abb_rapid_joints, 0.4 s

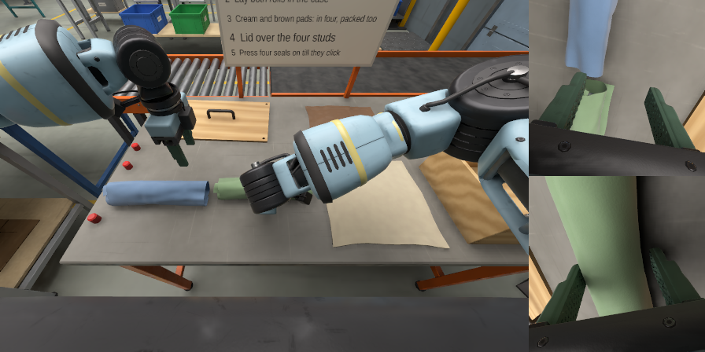R joints 125 10 -115 112 54 -76 23, 486 -4 33, 54 -1 -84, -84 0 -54, 65. L joints 123 40 -89 99 93 -93 -30, 525 192 144, 1 0 -100, 100 0 1, 61. Torso joints 382. Base. Head 0 53. Camera 197 0 476, 60 0 -80, 0 -100 0
T_ROB_R: MoveAbsJ [125.1,9.5,-114.9,111.8,54.2,-76.1,22.7], vmax, fine, tool0;
T_ROB_R: g_MoveTo 65.2;
T_ROB_L: MoveAbsJ [123.2,39.6,-89.3,99.2,93.3,-92.8,-30.2], vmax, fine, tool0;
T_ROB_L: g_MoveTo 61.1;
Set_torso [382.2];
Set_base [0.0,0.0,0.0];
Set_head [0.1,53.0];

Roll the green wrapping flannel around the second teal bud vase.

T_ROB_R: MoveAbsJ [124.9,9.5,-115.1,111.5,54.0,-75.9,22.7], vmax, fine, tool0;
T_ROB_R: g_MoveTo 53.6;
Set_base [-0.2,-0.1,0.0];
